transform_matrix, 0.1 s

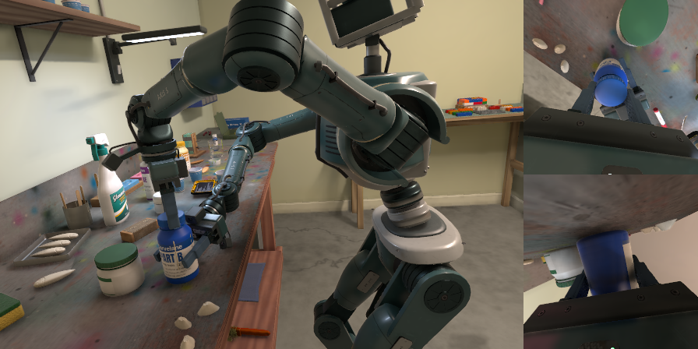R 478 241 52, 39 88 -25, -91 41 1, 65. L 472 226 136, -1 0 -100, 45 -89 0, 51. Base. Camera 221 816 392, 10 -95 -29, -99 -8 -10
right matrix: -0.116 -0.913 0.391 0.478 -0.226 0.408 0.885 0.241 -0.967 0.015 -0.254 0.052; gripper: 0.065
left matrix: 0.894 0.448 -0.006 0.472 0.448 -0.894 -0.001 0.226 -0.006 -0.002 -1.000 0.136; gripper: 0.051
base: 0.000 0.000 0.000

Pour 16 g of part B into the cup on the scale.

right matrix: -0.105 -0.914 0.391 0.476 -0.231 0.405 0.885 0.241 -0.967 0.003 -0.254 0.052; gripper: 0.061
left matrix: 0.594 0.804 -0.007 0.473 0.804 -0.594 0.009 0.227 0.003 -0.011 -1.000 0.137; gripper: 0.047
